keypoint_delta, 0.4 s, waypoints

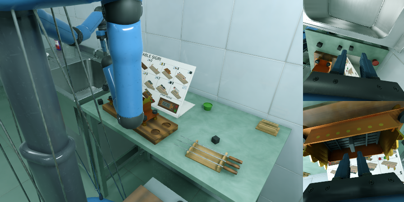R -114 550 1013, 36 87 35, -70 0 71, 22. L -295 433 1399, 9 99 -6, 60 -1 80, 36. Base. Camera 704, 0 51 86, 100 0 0

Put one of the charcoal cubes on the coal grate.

R540431485503505481488505500 L520579467505495528558496491 B500500500
